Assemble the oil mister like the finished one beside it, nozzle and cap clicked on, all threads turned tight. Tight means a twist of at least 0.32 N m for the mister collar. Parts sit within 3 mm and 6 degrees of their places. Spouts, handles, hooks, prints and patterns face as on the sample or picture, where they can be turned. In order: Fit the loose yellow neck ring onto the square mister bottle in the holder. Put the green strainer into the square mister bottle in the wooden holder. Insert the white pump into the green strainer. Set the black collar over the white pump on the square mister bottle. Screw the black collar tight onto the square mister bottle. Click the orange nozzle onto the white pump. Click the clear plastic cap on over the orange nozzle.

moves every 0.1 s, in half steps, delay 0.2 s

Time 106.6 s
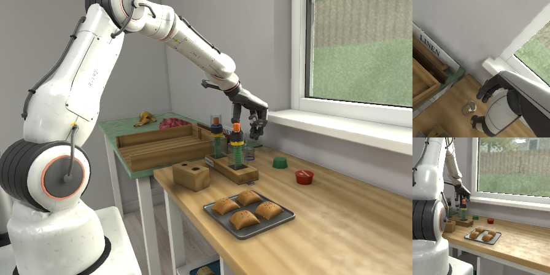C514 R535570516499600499581501558046t521533676i534600678m509600678r486558594l470555585e457469413

hold
R499498497500500500500
hold
hold
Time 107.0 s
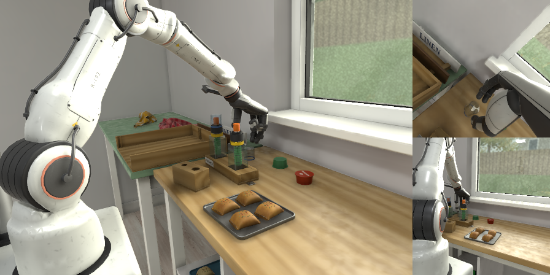C514 R535573517500600500581500558046t521533676i534600678m509600678r486558594l470555585e458470414

hold
hold
hold
R500496496
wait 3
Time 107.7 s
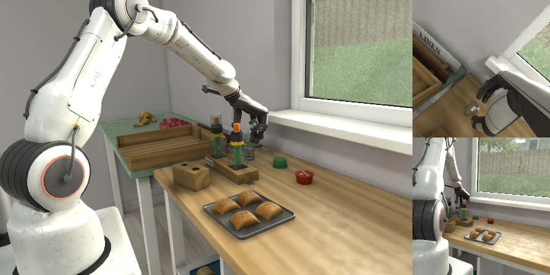C514 R535573517500600500581500558046t521533676i534600678m509600678r486558594l470555585e458470414

R503508503
R508520508
R504532506
R502534501t500503500i500497500m500498500
R499530497t500506500i500495500m500496500
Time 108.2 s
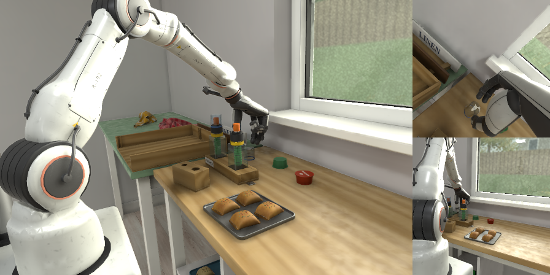C514 R536575518500600500581500558046t521533676i534600678m509600678r486558594l470555585e459471415

R499524497i500495500m500496500
Rt500504500i500495500m500496500
R499502497t500499500i500499500m500496500
Rm500496500
